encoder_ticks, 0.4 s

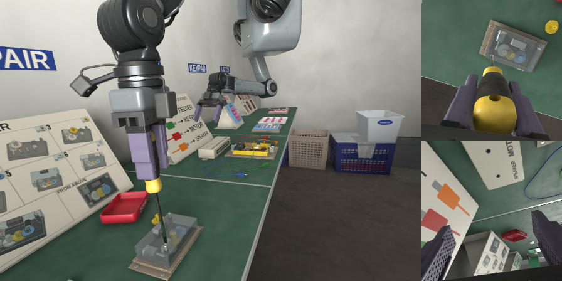R joints -24 4 -33 128 -18 -70 -8, 291 49 160, 35 51 -79, -82 58 0, 94. L joints -57 133 -25 73 0 38 -68, 392 700 196, 0 0 -100, -28 -96 0, 36. Torso joints 512. Base. Camera 309 1042 320, -3 -97 -25, -100 5 -7
1770,2090,1674,3508,1848,1250,1960,94,1395,3559,1759,2882,2051,2481,1273,36,512,0,0,2048

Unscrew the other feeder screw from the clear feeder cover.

1768,2090,1675,3510,1846,1250,1959,94,1378,3537,1805,2868,2003,2476,1372,0,512,0,0,2048
